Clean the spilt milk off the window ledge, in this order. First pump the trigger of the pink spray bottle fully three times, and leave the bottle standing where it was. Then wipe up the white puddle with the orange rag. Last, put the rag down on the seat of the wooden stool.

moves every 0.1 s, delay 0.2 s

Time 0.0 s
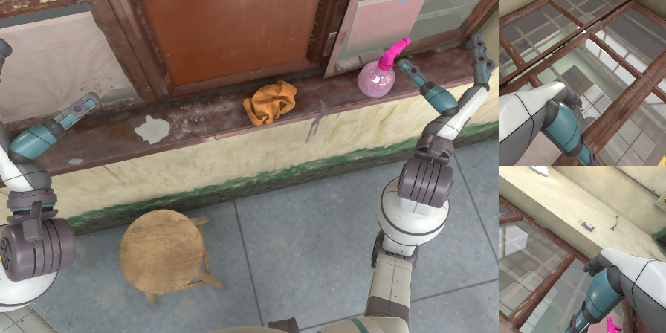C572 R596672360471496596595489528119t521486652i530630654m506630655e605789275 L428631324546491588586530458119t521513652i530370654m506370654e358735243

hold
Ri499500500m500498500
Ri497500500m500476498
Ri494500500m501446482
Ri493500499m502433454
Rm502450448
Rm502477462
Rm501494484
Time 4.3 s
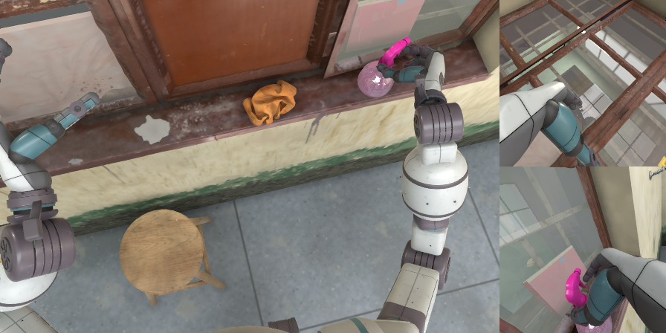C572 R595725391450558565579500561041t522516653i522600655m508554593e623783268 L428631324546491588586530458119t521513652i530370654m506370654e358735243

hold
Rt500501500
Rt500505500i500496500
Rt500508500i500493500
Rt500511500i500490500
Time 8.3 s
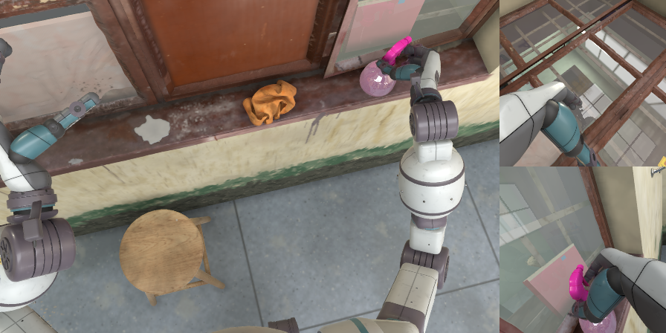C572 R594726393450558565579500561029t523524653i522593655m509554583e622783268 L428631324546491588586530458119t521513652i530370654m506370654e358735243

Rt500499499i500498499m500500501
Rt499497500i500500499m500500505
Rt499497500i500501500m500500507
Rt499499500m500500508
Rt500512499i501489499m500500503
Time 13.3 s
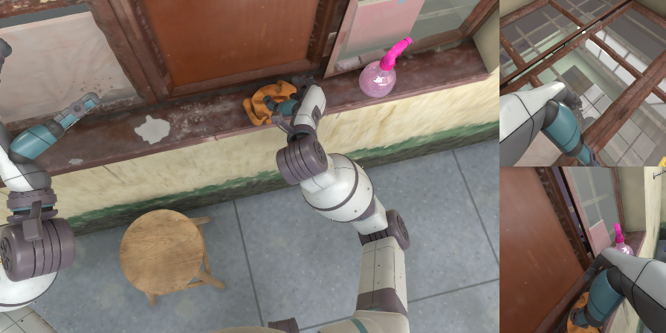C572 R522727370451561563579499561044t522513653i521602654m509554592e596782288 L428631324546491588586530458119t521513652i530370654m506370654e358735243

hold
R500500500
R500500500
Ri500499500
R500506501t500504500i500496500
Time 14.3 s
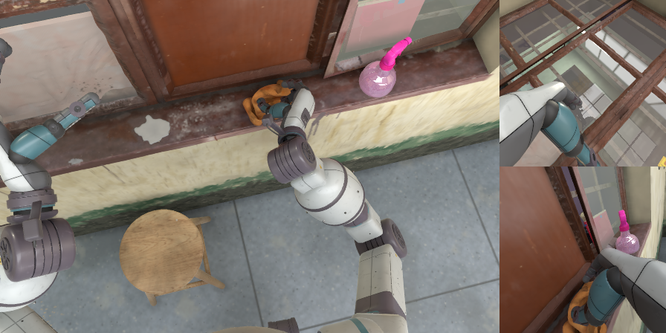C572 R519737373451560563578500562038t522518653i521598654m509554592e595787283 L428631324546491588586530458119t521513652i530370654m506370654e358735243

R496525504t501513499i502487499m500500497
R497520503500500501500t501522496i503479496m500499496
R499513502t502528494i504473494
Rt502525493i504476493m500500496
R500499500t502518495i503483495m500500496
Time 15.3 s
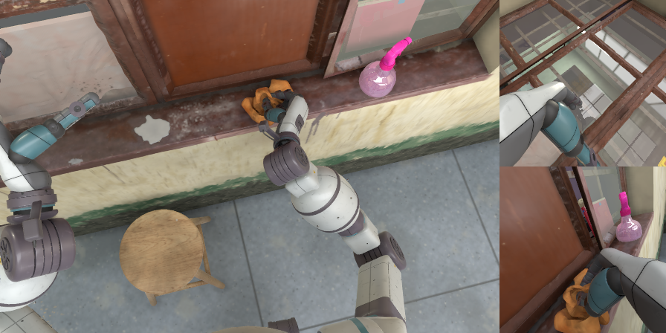C572 R517751375450560563578500562000t523547649i525569651m509553584e595794274 L428631324546491588586530458119t521513652i530370654m506370654e358735243

R500501500t502520493i504480492
Rt502520492i504479491m500502499
R500501500t502521492i504478491m500502499
Ri500478490
Rt501521492i495480491
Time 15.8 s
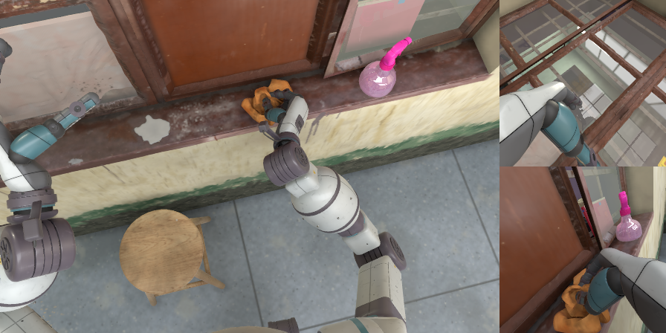C572 R518752375450560563578500562000t524548651i531568653m509555579e596794274 L428631324546491588586530458119t521513652i530370654m506370654e358735243

Rt504519493i491486494
R500501500
Rt508515494i493487494
Rt511515494i498480490
R500503501t512516494
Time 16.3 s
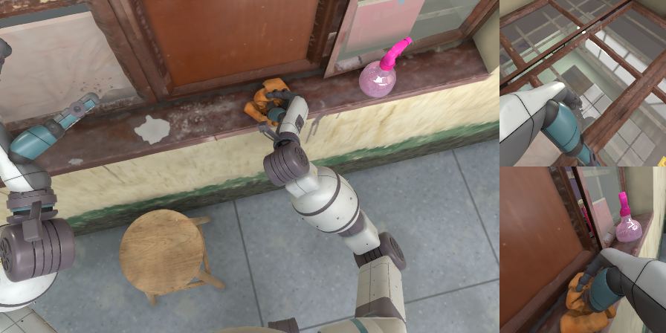C572 R517751375450559563578500562000t512557647i530563652m509556579e595794274 L428631324546491588586530458119t521513652i530370654m506370654e358735243

R500502501
Ri500479490
R501504500
hold
Rt514517494i503478489
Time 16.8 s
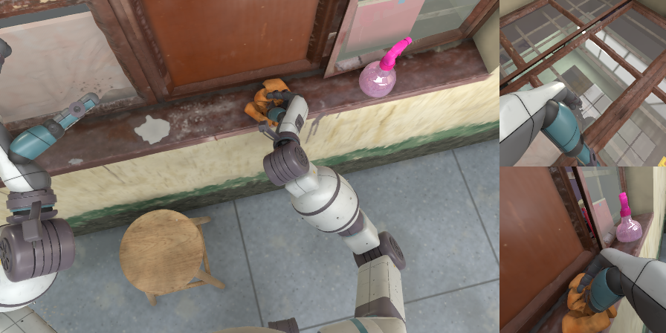C572 R517750375450559563578500562000t511557647i528564653m509556579e595794274 L428631324546491588586530458119t521513652i530370654m506370654e358735243

hold
R499498499
R496489499
R491474498e485490521
R485460497t515512497i503484493m500500499e479484531
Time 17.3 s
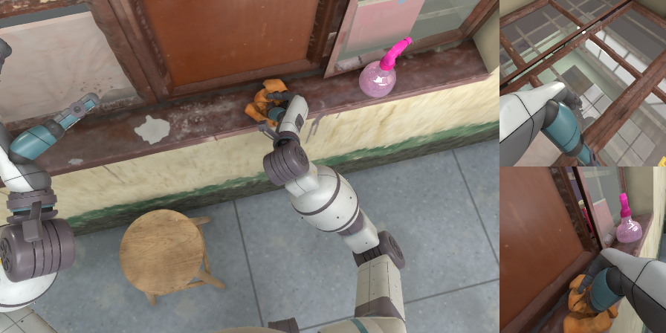C572 R517750375450560563578500562000t508556647i525563653m509556579e595793275 L428631324546491588586530458119t521513652i530370654m506370654e358735243

R478456496500498499500t514507500i502489496e473481535
R471458495500496499500t514503501i501494497e469480534
R462465493499494500500i501493497e467482529
R456474491499492500500t514504501e467485523
R452485490500490500500t514505500i501491497e469491515
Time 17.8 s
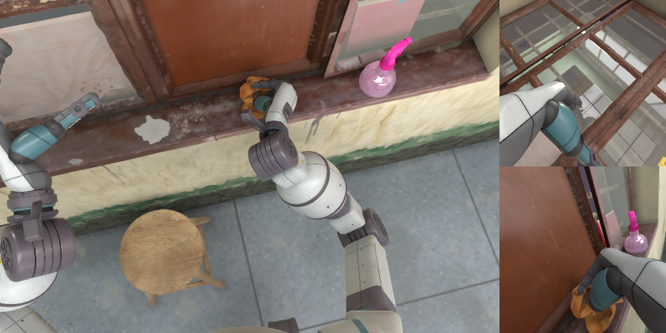C572 R506729373448560561576500565000t508556648i526563653m509556578e583786289 L428631324546491588586530458119t521513652i530370654m506370654e358735243

R450496489500489500500m500500501e472497508
R452507489500490500500e476502500
R457515489500491500500t514506500e482507494
R462522490500493501500t515510498i502489495e487511490
R466526490500494501500t515513497i502486493e491513488
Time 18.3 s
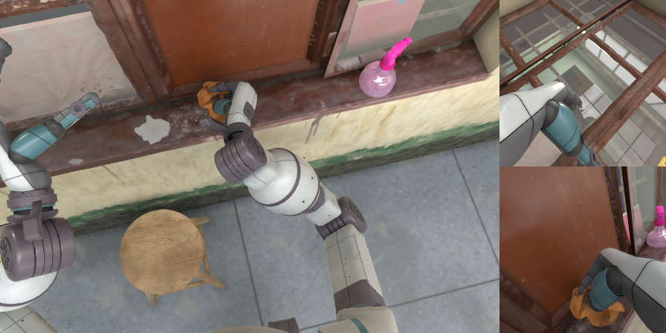C572 R479726367439561551564500577000t508555648i526562653m509556579e566782296 L428631324546491588586530458119t521513652i530370654m506370654e358735243

R470528490500495500500t515511498i502487494e494513486
R473529491500495500500t514507499i501491496m500500499e495513485
R479525493500496501500t514505500i501493497e497512487
R485519494e498509491
R492510497500499500500e499504495
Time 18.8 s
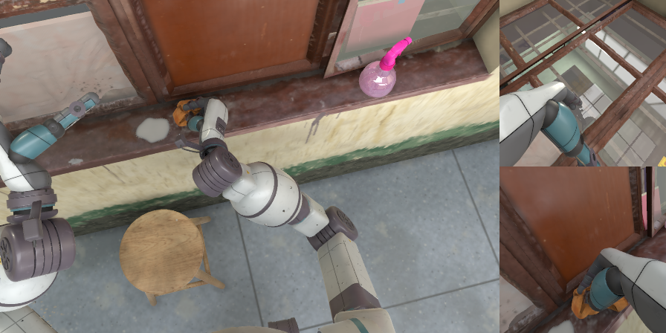C572 R462740361434561544556500583000t509556649i527562653m509556578e561788290 L428631324546491588586530458119t521513652i530370654m506370654e358735243

hold
Rm500500501
R500500500
hold
R500507500
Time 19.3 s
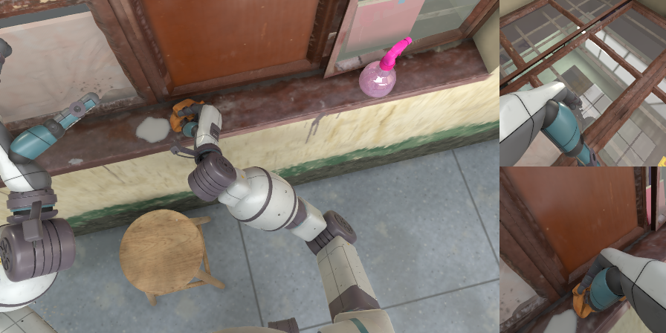C572 R459744360434561543554500584000t508556649i526562653m509556578e560790287 L428631324546491588586530458119t521513652i530370654m506370654e358735243

R500517499500499501500
R495522498
R488519497
R479512495501500500500
R469508493t514506500i501491497
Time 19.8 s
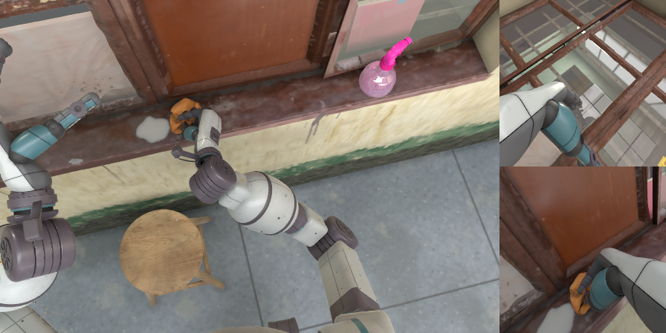C572 R457750359432560543554501584000t508556648i526562653m509556579e562793284 L429631324546491588586530458119t521513652i530370654m506370654e358735243

R462505492499500500500t514508499i502488495
R460504493t514512497i502485493
R462503492t515515496i503482492
R463503491t515517494i503479490
R463503492t516520492i505476488
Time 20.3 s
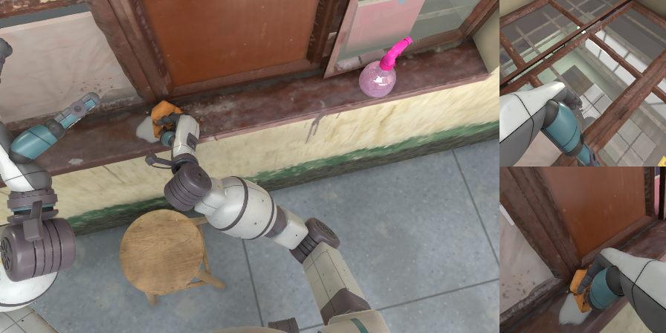C572 R442750355433560543554500584000t508556648i526563653m509556579e549793283 L428631324546491588586530458119t521513652i530370654m506370654e358735243

R463502492
R464502497
R466501503
R478501514t516517494i503486492
R494501526
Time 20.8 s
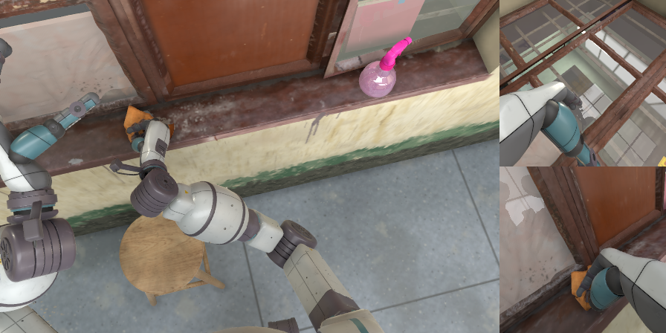C572 R426750352433560543554500584000t508559647i527554650m509556579e533792281 L428631324546491588586530459119t521513652i530370654m506370654e358735243

R514501527
R530501519i502488494
R539501513
R540502511
R540502511
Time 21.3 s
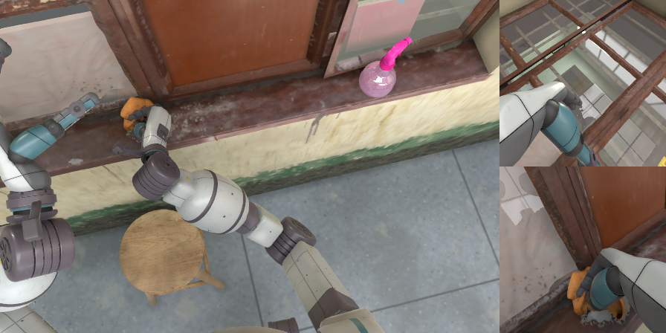C572 R428750362433560543554501584000t508559647i528552649m509556579e532790283 L428631324546491588586530458119t521513652i530370654m506370654e358735243

R540502510
R539502503
R536502492
R526502479
R513502468
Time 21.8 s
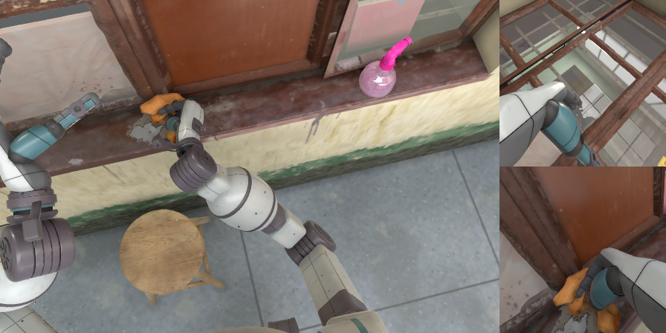C572 R446750366432560543554501584000t509559647i528551649m509556579e547794281 L428631324546491588586530458119t521513652i530370654m506370654e358735243

R495502468
R477502475 L499500500
R465502483
R461502487
R459501489
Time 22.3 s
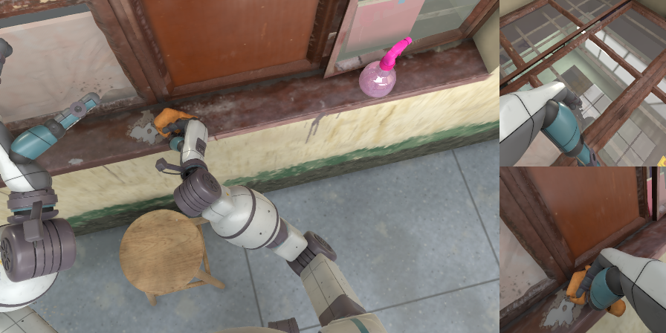C572 R448750352433560543554500584000t508560647i528551649m509556579e547799274 L429631324546491588586530458119t521513652i530370654m506370654e358735243

R458501490
R459501492
R460501494
R467501505
R478501521
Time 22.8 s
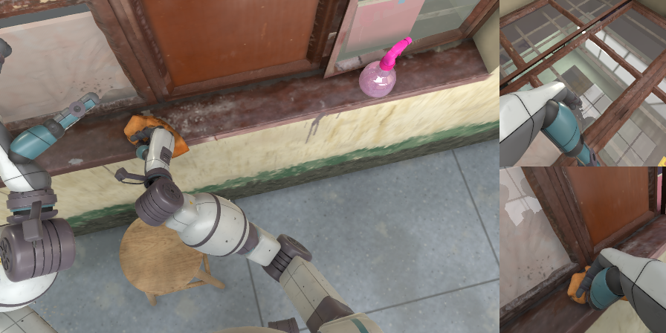C572 R427750347433560543554500584000t508560647i528551649m509556579e530797271 L428631324546491588586530459119t521513652i530370654m506370654e358735243

R498501528
R520502523
R535502517
R540501513
R540502511
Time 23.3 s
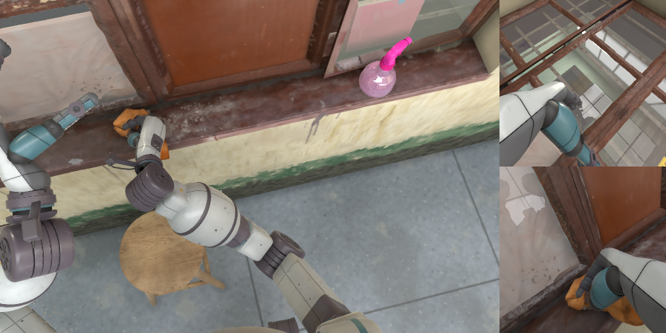C572 R423750355433561543554501584000t509560647i528551649m509556579e524794273 L428631324546491588586530458119t521513652i530370654m506370654e358735243

R541502510
R541502510
R541502510
R541502511
R540502511
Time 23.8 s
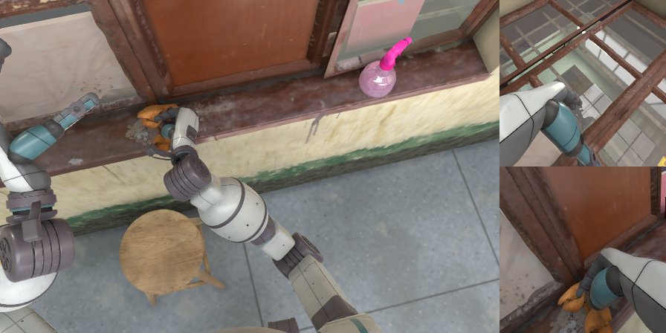C572 R446750361432560543554501584000t509560647i528551649m509556579e538798273 L428631324546491588586530458119t521513652i530370654m506370654e358735243

R540502510
R539502509
R533502508
R524502506
R514502504
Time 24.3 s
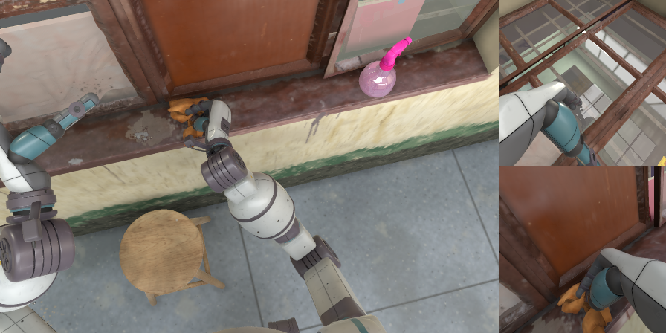C572 R464750366432560543554501584000t509560647i528551649m509556579e551801271 L428631324546491588586530458119t521513652i530370654m506370654e358735243

hold
hold
hold
R500502497
R497503489
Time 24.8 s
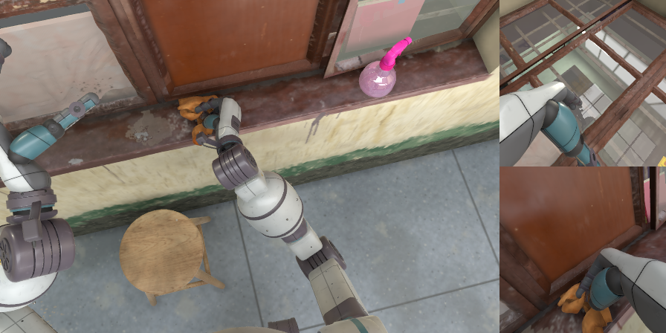C572 R470750368432560543554501584000t509560647i528551649m509556579e555802271 L428631324546491588586530458119t521513652i530370654m506370654e358735243

R493504481
R490504477500500499500
R487504477
R484504478
R479504481
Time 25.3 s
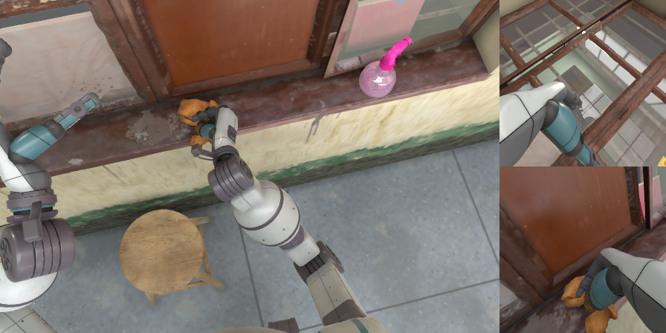C572 R469750361433560544554499584000t509560647i528551649m509556579e553804268 L428631324546491588586530458119t521513652i530370654m506370654e358735243

R472503486
R466503490
R463503492
R464503492
R464502492
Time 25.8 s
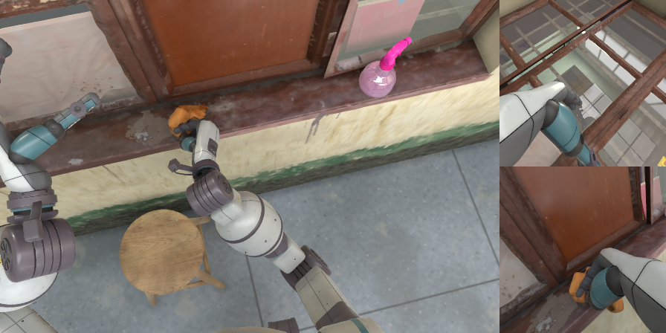C572 R455750352433560544554499584000t509561647i528551649m509556579e544804264 L428631324546491588586530458119t521513652i530370654m506370654e358735243

R464502492
R464502491
R465502491
R465502492
R465502492
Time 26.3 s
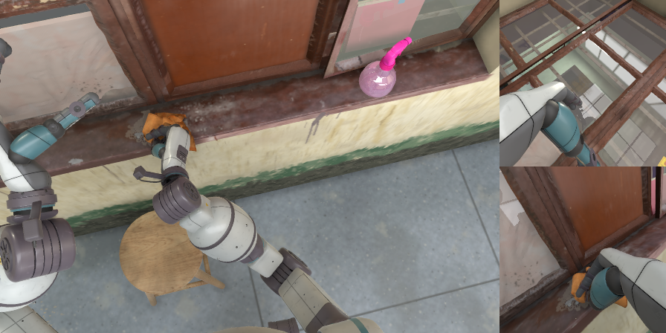C572 R437750348433561543554500584000t509561647i528551649m509556579e529802262 L428631324546491588586530459119t521513652i530370654m506370654e358735243

R464502492
R465502496
R468502506
R479502516
R499502523
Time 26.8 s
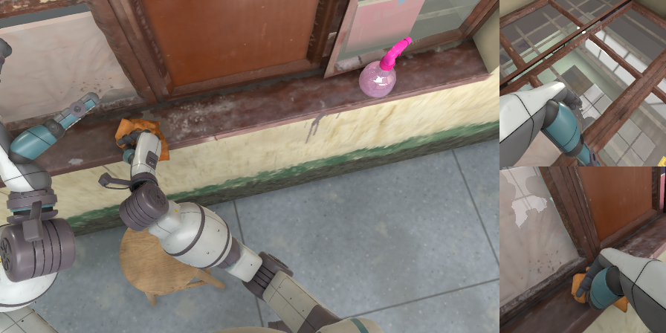C572 R421750344433561543554500584000t508561647i528551649m509556579e516799259 L428631324546491588586530459119t521513652i530370654m506370654e358735243

R519502525
R532502519
R538502513
R540501511
R541501510
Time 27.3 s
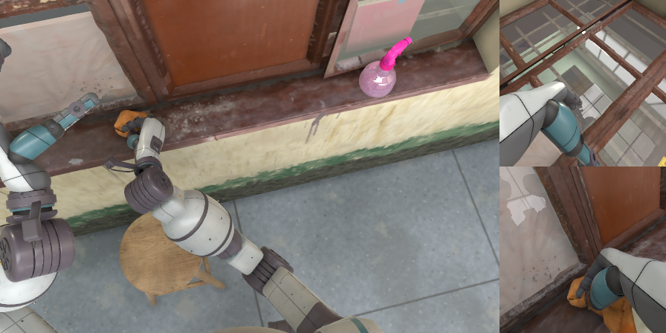C572 R425750354433561543554500584000t509560647i528551649m509556579e516797263 L428631324546491588586530458119t521513652i530370654m506370654e358735243

R541501510
R540501510
R540501510
R540501510
R541501510
